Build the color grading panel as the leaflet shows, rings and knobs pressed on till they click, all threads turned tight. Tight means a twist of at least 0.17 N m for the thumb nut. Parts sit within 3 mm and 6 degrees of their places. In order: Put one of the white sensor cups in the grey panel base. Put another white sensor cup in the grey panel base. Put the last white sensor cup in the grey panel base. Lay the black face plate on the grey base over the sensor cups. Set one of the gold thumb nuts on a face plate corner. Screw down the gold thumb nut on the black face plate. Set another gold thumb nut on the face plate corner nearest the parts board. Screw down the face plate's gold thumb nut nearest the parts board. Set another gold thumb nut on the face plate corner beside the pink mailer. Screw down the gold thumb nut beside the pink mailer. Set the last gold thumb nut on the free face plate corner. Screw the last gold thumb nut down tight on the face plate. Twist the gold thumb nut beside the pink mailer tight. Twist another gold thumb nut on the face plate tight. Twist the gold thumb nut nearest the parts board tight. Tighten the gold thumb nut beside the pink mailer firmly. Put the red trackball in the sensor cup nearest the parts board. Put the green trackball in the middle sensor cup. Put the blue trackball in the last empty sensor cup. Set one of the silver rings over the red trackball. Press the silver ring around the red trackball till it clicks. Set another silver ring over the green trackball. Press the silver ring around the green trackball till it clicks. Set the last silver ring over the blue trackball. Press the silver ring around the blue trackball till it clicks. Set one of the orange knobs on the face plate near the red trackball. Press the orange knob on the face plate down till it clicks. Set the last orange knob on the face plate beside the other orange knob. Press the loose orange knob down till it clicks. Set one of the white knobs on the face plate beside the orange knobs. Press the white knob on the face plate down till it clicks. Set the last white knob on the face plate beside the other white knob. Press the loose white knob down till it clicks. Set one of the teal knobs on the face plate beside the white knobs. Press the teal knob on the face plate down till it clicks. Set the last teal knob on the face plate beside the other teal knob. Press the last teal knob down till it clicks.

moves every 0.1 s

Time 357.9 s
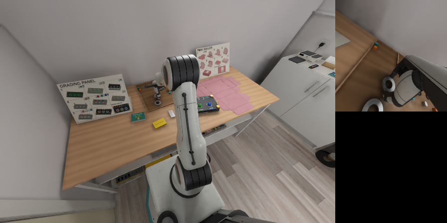C552 R477675439500600501472499596032t521530676i521604678m509563594r486559584l469558576e512551327

R506473497
R513466493500499500500
R524465486
R533470480500499500500
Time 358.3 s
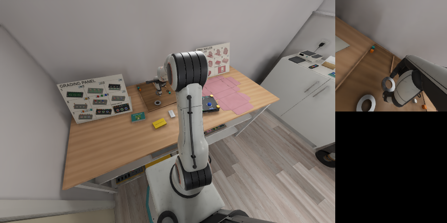C552 R483663436500600502471498596032t521530676i521604678m509563594r486559584l469558576e515545319

R540479476
R544488474499498500500
R546495474
R546497473
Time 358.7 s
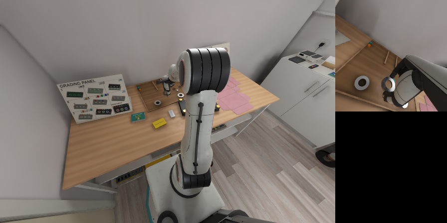C552 R501656426500600503470498595032t521530676i521604678m509563594r486559584l469558576e522538307

R545499473499499500500
R546500473499498500500
R547501473
R547501473499499500500
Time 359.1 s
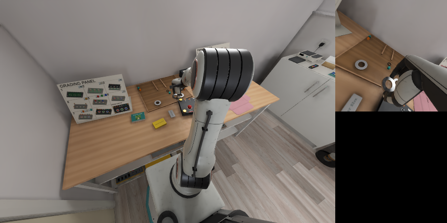C552 R520656415500600502468498595032t521530676i521604678m509563594r486559584l469558576e527535298

R547502473499499500500
R545503474
R542507475499499499500
R536510478499498499500
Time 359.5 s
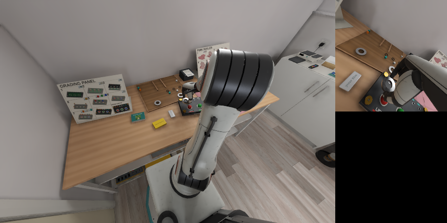C552 R539658404500600503467497594032t521530676i521604678m509563594r486559584l469558576e531534293

R524511486
R511510493
R504508497
hold
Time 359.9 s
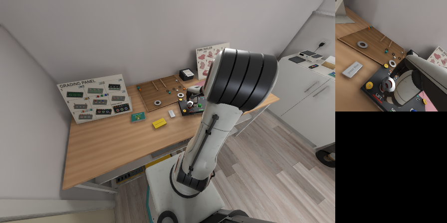C552 R546662400500600502465498594032t521530676i521604678m509563594r486559584l469558576e533534294

R500500500499500500500
hold
R500499499
hold
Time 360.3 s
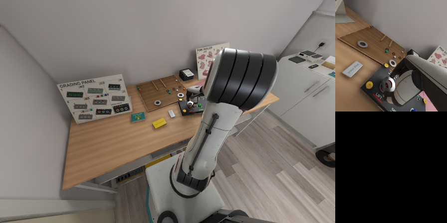C552 R546662400500600501465499594032t521530676i521604678m509563594r486559584l469558576e533534294

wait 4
R499500500
hold
hold
hold
R500503499
